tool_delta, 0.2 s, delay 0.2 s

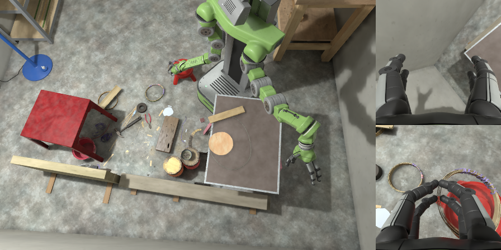R -288 2022 1219, -54 79 29, 45 -2 89, 0, tips 18 -6 147, 18 8 147, -18 10 146, -18 -9 146. L 460 1216 172, 10 78 -61, -49 58 65, 126, tips 18 74 147, 18 -74 147, -18 -74 147, -18 74 147. Camera 2246, -6 95 32, 100 6 0

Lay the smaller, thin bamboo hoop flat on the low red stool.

R453558515494500506500t500501500i500498500m500487494r500512494 L500500500
